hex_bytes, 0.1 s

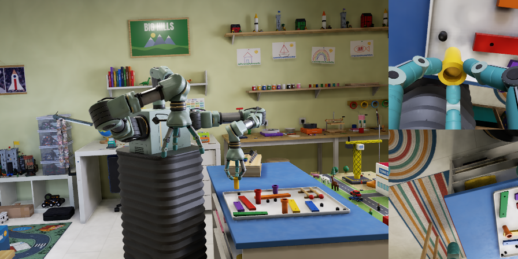R -62 226 1334, 0 100 0, 68 0 73, 142, tips 0 -82 147, 71 41 147, -71 41 147. L 190 452 1794, 0 100 0, 70 0 -71, 27, tips 0 21 146, 19 -11 146, -19 -11 146. Base. Camera 557, -1 11 99, 100 5 0

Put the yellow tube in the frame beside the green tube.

8008047FF8008008000008008008008008008008008008009247B17E4800800800E8B8008008007EF800808800800800800800800
